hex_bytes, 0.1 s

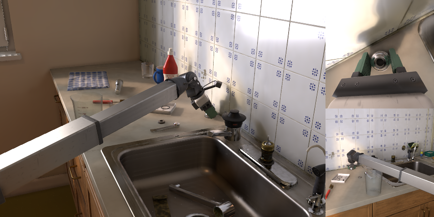R 215 582 1443, 61 79 4, 6 0 -100, 47. Camera 603, 0 36 93, 100 0 0

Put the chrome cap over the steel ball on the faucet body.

8238037CB80080080095C
